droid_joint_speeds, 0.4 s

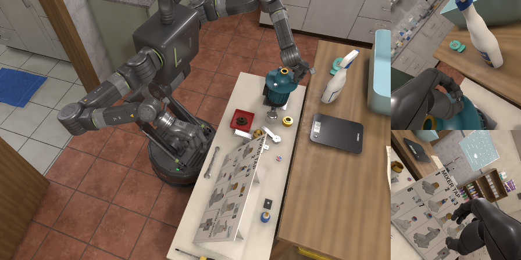R joints 111 106 -92 136 69 -51 9, 386 -392 1071, 42 -20 -88, 86 41 32, 35, tips 15 22 125, 24 72 126, 6 72 125, -10 40 66, -21 39 60. L joints 112 24 -120 81 81 -95 128, 562 228 973, 0 0 -100, -26 -97 0, 9, tips 16 -34 124, 24 -56 125, 6 -60 125, -10 -41 60, -21 -40 55. Torso joints 284. Base. Camera 708 -831 1976, -33 46 -82, 85 53 -4

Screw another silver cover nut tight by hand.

[0.00, 0.00, 0.00, 0.00, 0.00, 0.00, 0.00, 0.63, 0.000, 0.000, 0.000, 0.000, 0.000, 0.000, 0.000, 0.000, 0.000, 0.000, 0.000, 0.000, 0.000, 0.000, 0.000, 0.16, 0.67, -0.07, 0.63, -0.49, 1.24, -1.76, 1.00, 0.001, -0.009, -0.001, -0.002, 0.003, 0.001, 0.000, 0.005, -0.002, 0.000, -0.003, -0.005, -0.001, 0.000, -0.003, 0.000, 0.000, 0.000, 0.000]
